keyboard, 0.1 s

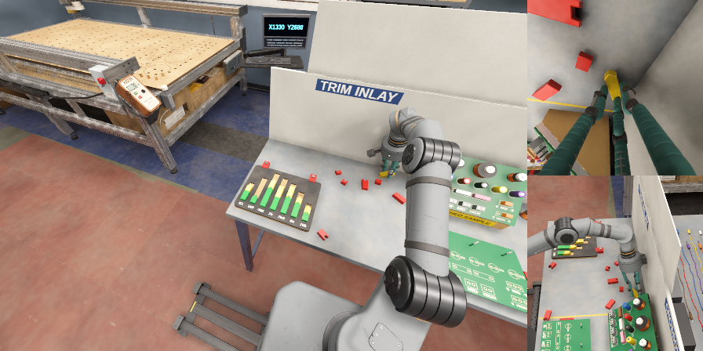R 557 660 576, 33 94 7, -64 16 75, 27. Base. Camera 680, 0 77 64, 100 0 0

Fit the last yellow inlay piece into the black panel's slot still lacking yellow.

> r2 x3
